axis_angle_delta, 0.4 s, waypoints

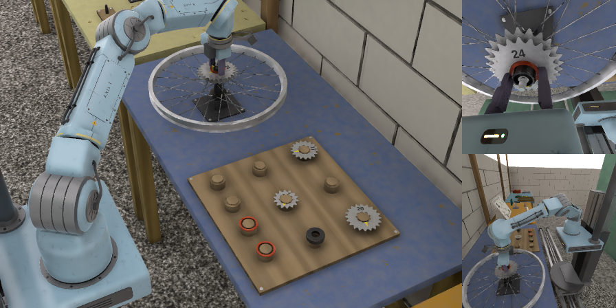R 600 405 945, 0 1 -100, 7 -100 -1, 42. Base. Camera -16 -909 1949, 33 66 -67, 89 -45 -1

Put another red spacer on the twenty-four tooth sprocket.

position: 0.0 0.0 -0.3; rotation: -0.97 -0.23 -0.11 0.4; gripper: 5.2
base: 0.0 0.0 0.0
